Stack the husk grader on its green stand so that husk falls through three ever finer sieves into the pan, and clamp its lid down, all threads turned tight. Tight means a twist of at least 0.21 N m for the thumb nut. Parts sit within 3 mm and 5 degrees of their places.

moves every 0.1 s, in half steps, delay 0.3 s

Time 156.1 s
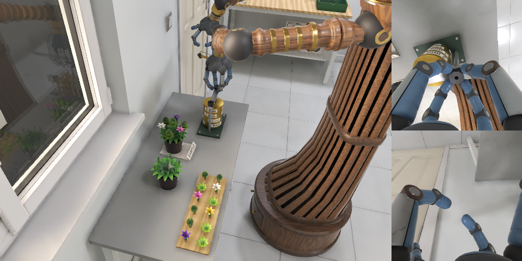C541 R509706675466593511416474453036t500472663i646500657m500528662r354500658e617635729 L529724598500600500473500596037t500528679i528501680m500472679r473500678e538619500

L500498498500440500500t500499500i499500500
L502498499500414502500e501512502
L503500497500406502500
L503498497500406500500e502514500
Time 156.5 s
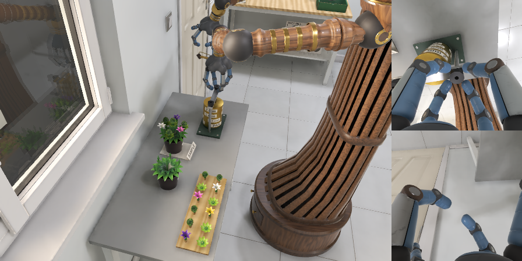C541 R509706675466593511416474453036t500472663i646500657m500528662r354500658e617635729 L529724598500600500463500593038t500529679i529500679m500471679r471500678e538620500

L502498499500404500500
L502498499500404500500e502516499
L502500499500406500500
L502500499500406500500
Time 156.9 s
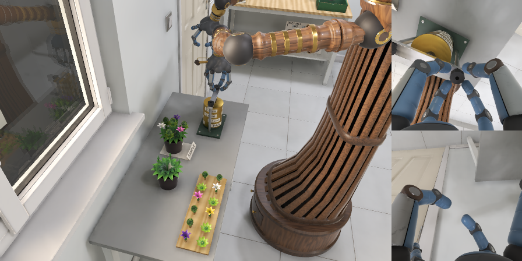C541 R509706675466593511416474453036t500472663i646500657m500528662r354500658e617635729 L529724598500600500409500541038t500529679i529500679m500471679r471500678e539623499

L502498499500406500500e504520499
L503498497500406500500
L502498499500406500500e504518501
L502500499500406500500
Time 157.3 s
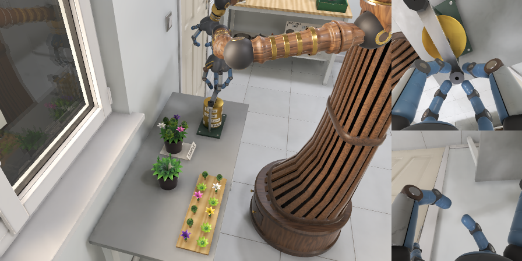C541 R509706675466593511416474453036t500472663i646500657m500528662r354500658e617636729 L529724598500600500402500479038t500529679i529500679m500471679r471500678e539627498

L500498498500406502500
L503500497500406500500e504520499
L503498497500406500500
L500498498500406500500
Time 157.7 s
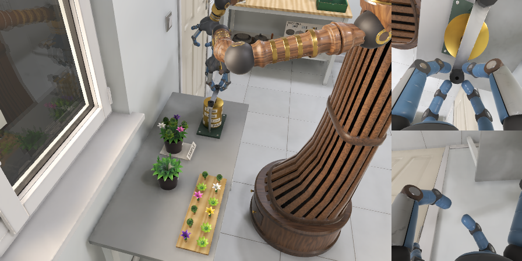C541 R509706675466593511416474453036t500472663i646500657m500528662r354500658e617635729 L529724598500600500448500415038t500529679i529500679m500471679r471500678e541632497

L502500499500404500500e508528502
L502500499500404500500
L502498499500404500500
L503498497500402500500e510532502
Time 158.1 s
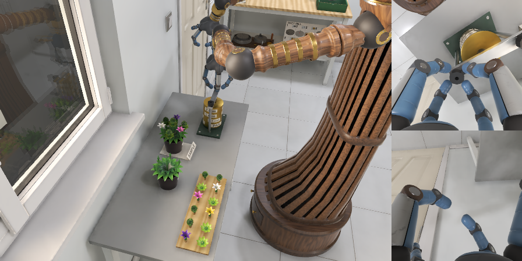C541 R509706675466593511416474453036t500472663i646500657m500528662r354500658e617635729 L529724598500600500517500401038t500529679i529500679m500471679r471500678e542637496

L502498499500402502500
L502500499500402502500e509528504
L502500499500402500500
L502498499502402500500e512530503
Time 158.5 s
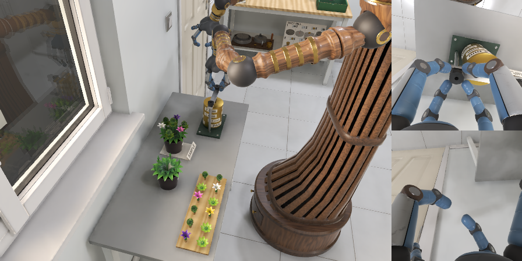C541 R509706675466593511416474453036t500472663i646500657m500528662r354500658e617635729 L529724598500600500579500439038t500529679i529500679m500471679r471500678e544644495

L503498497500402500500
L502498499500400502500
L502500499500400502500e516538508
L502498499500402500500
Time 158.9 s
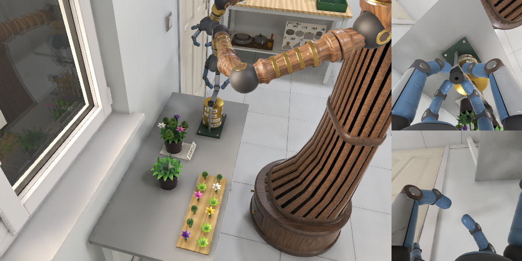C541 R509706675466593511416474453036t500472663i646500657m500528662r354500658e617635729 L529724598500600500600500509038t500529679i529500679m500471679r471500678e547651495

L501498496500402500500t500497500i497500500m500503500r502500501e516534508
L503500497500402502500t500492500i495500500m500505500r507500501
L502500499500404502500t500495500i495500500m500506500r510500500e520536511
L504500499500434500500i494500500m500506500r506500500
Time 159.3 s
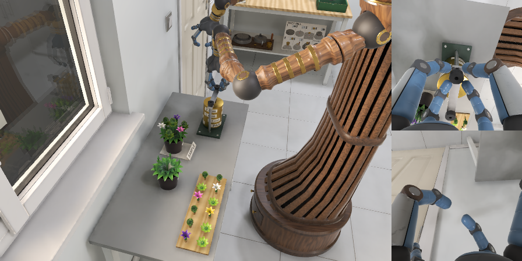C541 R509706675466593511416474453036t500472663i646500657m500528662r354500658e617635729 L529723599500600500573500569038t500529679i529500679m500471679r471500678e550658496

Lt500501499i497500499m500501499r502500499
L500500498500496502500t500494497i493499496m499507496r507500496
Lt500489495i487499493m499513493r513500493
Lr514500493
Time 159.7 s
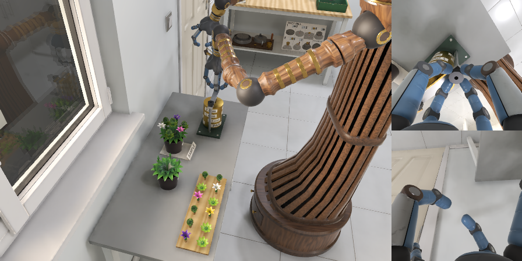C541 R509706675466593511416474453036t500472663i646500657m500528662r354500658e617635729 L529724598501600500514500599029t500524679i525501680m500476680r477500680e554665498

L503498497500504500500t500489495i486500493m500515492r516500492
L503498497500536500500m500516492
L501498496500576500500i485501492r516500491e481466495
L500496498500596500500t500488494i483501491m500518491r518500490
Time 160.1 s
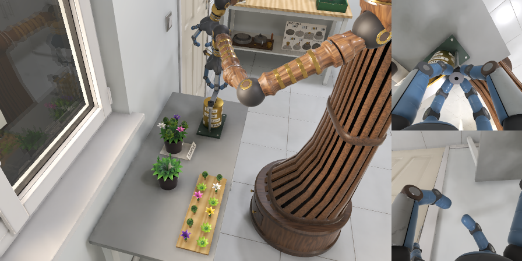C541 R509706675466593511416474453036t500472663i646500657m500528662r354500658e617635729 L529724599500600500514500599026t500523679i523500679m500477679r478500679e554665498

L502496499500600500500e477456494
L502496499502598500500
L502496499500598500500e482460497
L502496499500598500500
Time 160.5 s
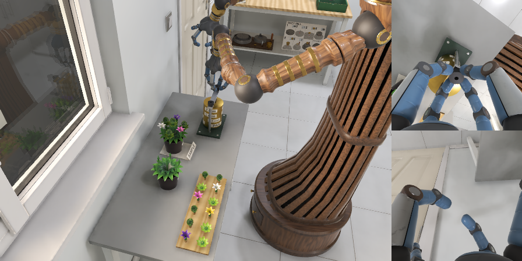C541 R509706675466593511416474453036t500472663i646500657m500528662r354500658e617635729 L529724598500600500558501582026t500522679i523500678m500477679r478501679e551660497

L502498499500598498500e483462502
L502498499500598498500
L502496499500598500500e487466503
L502496499500598500500i484503491m501518490r518499490
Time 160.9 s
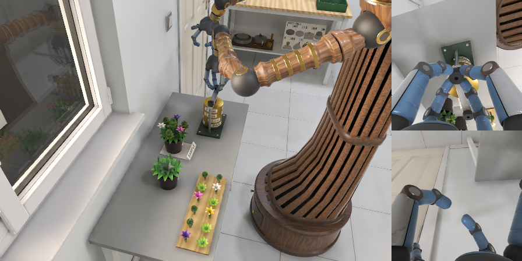C541 R509706675466593511416474453036t500472663i646500657m500528662r354500658e617635729 L529724598499600500598501521025t500522678i523499678m500477679r478500679e547651496

L502498499500598500500e488468505
L503496497500598500500
L502496499500598500500e490472508
L502496499500596500500
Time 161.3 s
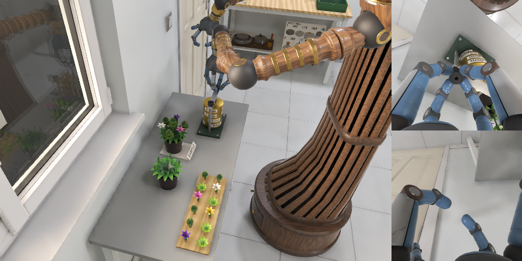C541 R509706675466593511416474453036t500472663i646500657m500528662r354500658e618635729 L529724598500600500581500441025t500522678i523500678m500477679r478500679e543642496

L505496497500596500500e491470504
L505498497500598500500
L503498497500598500500e492472508
L503496497500598498500
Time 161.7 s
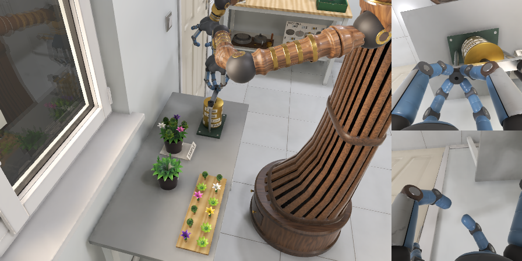C541 R509706675466593511416474453036t500472663i646500657m500528662r354500658e618635729 L528724598499600500529500404025t500522679i523500678m500477679r478500679e542638496

L503496497500598500500
L503496497500598500500e496482509
L503496497500596500500i484503492r519498490
L503498497500594500500e496480509
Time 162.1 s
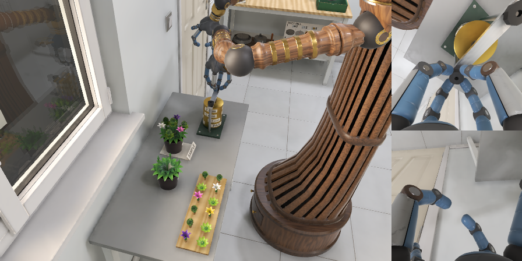C541 R509706675466593511416474453036t500472663i646500657m500528662r354500658e618636729 L528724599500600500448500415025t500522679i523500678m500477678r478501679e540631497

L503496497500594500500
L503496497500592500500e496482509
L503498497500592500500
L503498497500594500500e497486512
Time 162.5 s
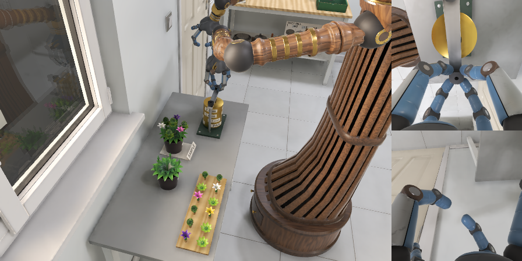C541 R509706675466593511416474453036t500472663i646500657m500528662r354500658e618635729 L529724599500600500407500462025t500522679i523500678m500477678r478500679e539627498

L503496497500594500500
L503498497500592500500e498488510
L503498497500592500500t500491496i488502494m500512494r513499493
L503496497500594500500t500498499i496501498m500504498r504500498e498488510
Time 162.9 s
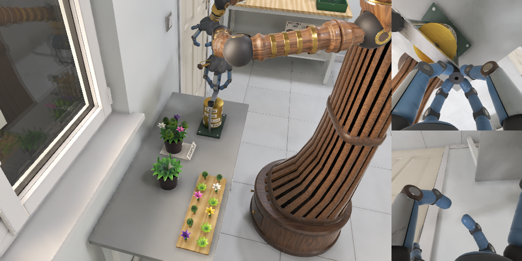C541 R509706675466593511416474453036t500472663i646500657m500528662r354500658e617635729 L529724599500600500409500540025t500522679i523500678m500477678r478500679e539622499

L501498496500590500500t500501500i501500500m500499500r499500500
L501498496500558500500t500501500i501500500m500499500r499500500
Lt500501500i502500500m500498500r498500500
Lt500502500i502500500m500498500r498499500
